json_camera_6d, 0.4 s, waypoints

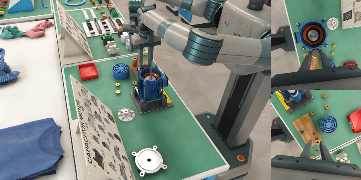R 3 -228 1284, 0 76 65, -95 -21 25, 35. L 48 -119 1100, 0 75 66, -95 21 -24, 35. Base. Camera 1621, 0 -75 -66
{"right": {"position": [0.003, -0.228, 1.284], "rotation": [-0.325, 0.619, -0.715, -0.946, -0.214, 0.245], "gripper": 0.035}, "left": {"position": [0.048, -0.119, 1.100], "rotation": [0.318, 0.626, -0.712, -0.948, 0.206, -0.242], "gripper": 0.035}, "base": [0.000, 0.000, 0.000]}

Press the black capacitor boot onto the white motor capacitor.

{"right": {"position": [0.003, -0.228, 1.284], "rotation": [-0.325, 0.619, -0.715, -0.946, -0.214, 0.245], "gripper": 0.035}, "left": {"position": [0.048, -0.113, 1.106], "rotation": [0.318, 0.626, -0.712, -0.948, 0.205, -0.243], "gripper": 0.000}, "base": [0.000, 0.000, 0.000]}
